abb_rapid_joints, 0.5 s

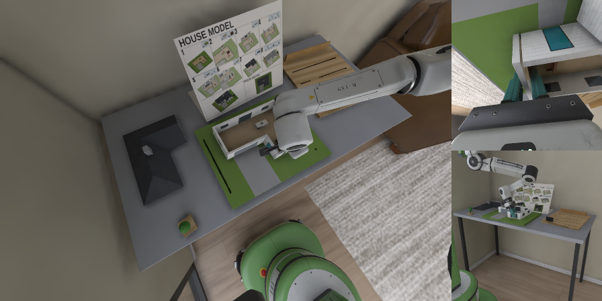R joints 71 82 -127 129 -131 92 -21, 563 -151 825, 0 -43 -90, 100 -1 0, 21. Torso joints 453. Base. Head -29 69. Camera 492 168 1348, 32 -17 -93, -48 -88 0
MoveAbsJ [71.4,81.9,-127.0,128.7,-131.4,91.8,-21.3], vmax, fine, tool0;
g_MoveTo 21.4;
Set_torso [453.1];
Set_base [0.0,0.0,0.0];
Set_head [-28.5,68.7];

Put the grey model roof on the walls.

MoveAbsJ [72.3,85.0,-122.6,132.6,-126.9,94.3,-21.4], vmax, fine, tool0;
Set_head [-28.6,68.6];
